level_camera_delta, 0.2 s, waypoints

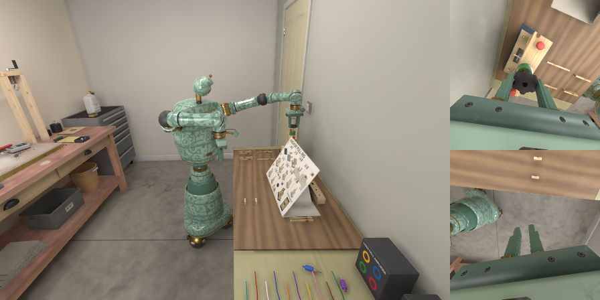R -46 490 975, 0 100 0, 28 0 -96, 17. L 472 486 1446, 0 100 1, -99 0 -10, 44. Base. Camera 765, -2 41 91, 100 5 0

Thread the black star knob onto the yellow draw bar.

R500500500 L500508505500500500490 B500500500
